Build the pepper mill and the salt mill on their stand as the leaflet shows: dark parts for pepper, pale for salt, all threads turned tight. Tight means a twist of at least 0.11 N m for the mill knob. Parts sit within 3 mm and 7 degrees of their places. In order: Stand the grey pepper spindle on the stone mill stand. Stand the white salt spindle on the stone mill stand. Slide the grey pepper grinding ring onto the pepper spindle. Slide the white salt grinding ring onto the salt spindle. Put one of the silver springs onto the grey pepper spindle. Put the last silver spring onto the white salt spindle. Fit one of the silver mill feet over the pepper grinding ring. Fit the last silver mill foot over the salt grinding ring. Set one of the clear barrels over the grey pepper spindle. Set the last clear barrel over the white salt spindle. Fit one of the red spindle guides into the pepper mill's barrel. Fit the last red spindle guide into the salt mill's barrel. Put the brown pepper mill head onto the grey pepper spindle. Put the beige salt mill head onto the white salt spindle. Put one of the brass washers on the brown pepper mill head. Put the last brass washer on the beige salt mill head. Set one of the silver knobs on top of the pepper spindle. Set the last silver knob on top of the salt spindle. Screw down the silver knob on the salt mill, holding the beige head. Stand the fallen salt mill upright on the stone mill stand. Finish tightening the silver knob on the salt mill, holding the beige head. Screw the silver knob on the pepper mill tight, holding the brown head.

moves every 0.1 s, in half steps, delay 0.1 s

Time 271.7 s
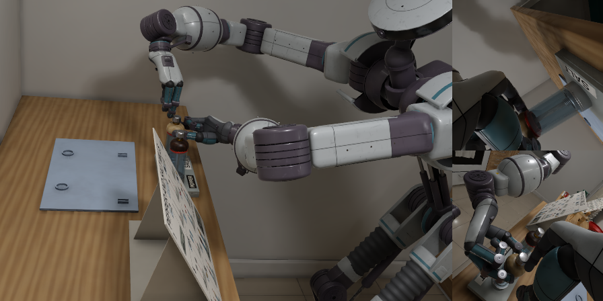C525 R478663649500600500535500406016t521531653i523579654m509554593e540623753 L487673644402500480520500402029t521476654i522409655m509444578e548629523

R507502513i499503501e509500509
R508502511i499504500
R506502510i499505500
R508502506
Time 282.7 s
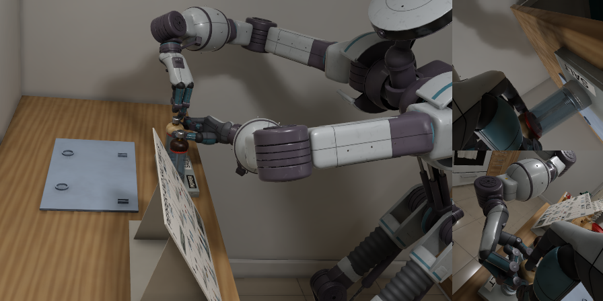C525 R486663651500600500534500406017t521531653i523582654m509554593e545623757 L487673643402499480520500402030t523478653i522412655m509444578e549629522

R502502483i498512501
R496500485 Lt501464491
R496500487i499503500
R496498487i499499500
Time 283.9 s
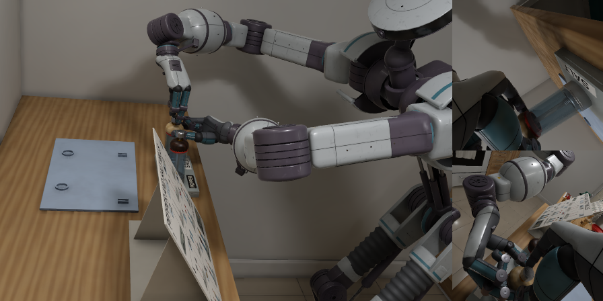C525 R484664644500600500535500406020t521531653i522588656m509554593e540624753 L487673644402500480520500402029t521476653i522410655m509444578e548629523

R498500490
R499500493i500497499
hold
Ri500501500
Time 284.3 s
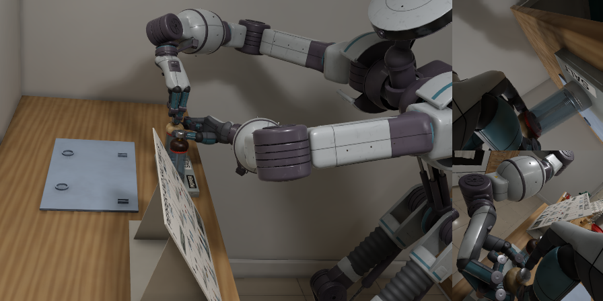C525 R484664642500600500535500406017t521531653i523583655m509554593e539624752 L487673644402500480520500402029t521476653i522410655m509444578e548629523

Ri499503500
hold
R504502502i500502500
R508504502
hold
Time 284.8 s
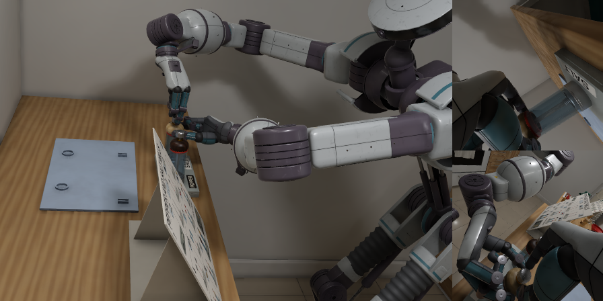C525 R484664642500600500535500406018t521531653i523585654m509554593e539624752 L487673644402500480520500402029t521476653i522410655m509444578e548629522

hold
R500500500
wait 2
R501500498t500502500i500499500
Rt500506500i500495500
Rt500509500i501492500
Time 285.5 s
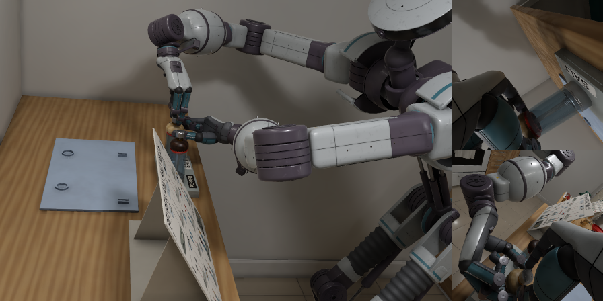C525 R485664642500600500535500406017t521532653i523585655m509554593e540624752 L487673644402500480520500402029t521476653i522410655m509444578e548629522

Rt500510500i501490500
Rt501506499i501494499m500500499
R500502500500506500500t502517494i503483494m500500496
R500502500500540500500t503529488i505472488e527488527
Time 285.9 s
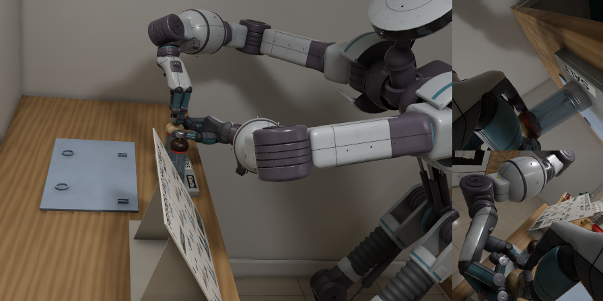C525 R485664642500600500535500406010t521537654i523580655m509554592e540624752 L487673644402500480520500402029t521476653i522410655m509444578e548629522

R500502500500576500500t504531488i505471488m500500496
R502500501499592502500t504529490i504473490m500500496
R502500501499590502500t507532488i505470488m500500496
R500498500499586502500t509532488m500500496
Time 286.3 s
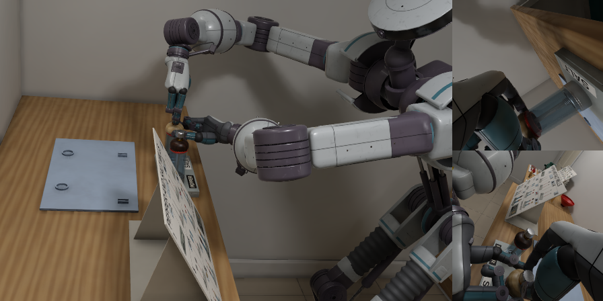C525 R485664642500600501487501401007t517539652i525577654m509555587e547622759 L487673644402500480520500402029t521476653i522410655m509444578e548629522

R498500499497584501500t510532488m500500496 Lt503467491
R499498497498582504500t512530488m500500496e519488516
R501496498498582504500t510526490i488482491m500500496
R501496498501584503500
